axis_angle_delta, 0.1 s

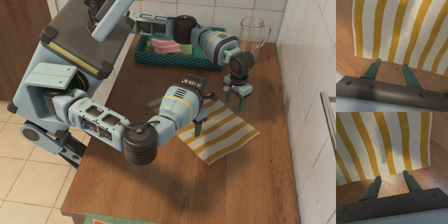R 500 -115 72, 0 0 -100, 71 -70 0, 60. L 654 47 74, 0 0 -100, -73 69 0, 60. Base. Camera 569 -1006 1021, -13 71 -70, 98 18 0

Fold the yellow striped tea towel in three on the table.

right position: -0.1 0.2 -2.1; rotation: 0.24 0.40 0.88 0.1
left position: -0.1 0.0 -2.1; rotation: -0.04 0.06 -1.00 0.5
base: 0.0 0.0 0.0
